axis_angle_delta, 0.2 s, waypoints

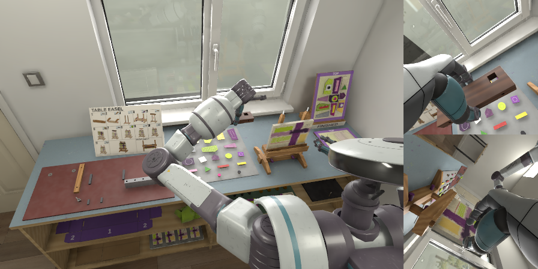R 724 -337 220, 87 49 3, -49 87 -1, 30, tips 21 33 153, 30 83 155, 6 83 154. L 774 154 363, 0 0 -100, -99 -11 0, 54, tips 21 -21 153, 33 -95 155, 9 -95 154. Base. Camera -179 419 1112, 74 -8 -67, -9 -100 2

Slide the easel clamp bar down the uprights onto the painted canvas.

right position: 0.0 0.0 0.0; thumb: 0.0 0.0 0.0; index: 0.0 0.0 0.0; middle: 0.0 0.0 0.1
left position: 0.2 -5.9 2.3; rotation: 0.14 -0.21 -0.97 0.1; gripper: 3.9; thumb: 0.2 -3.6 -0.9; index: -0.2 2.0 -0.4; middle: -0.1 1.9 -0.5
base: 0.0 0.0 0.0
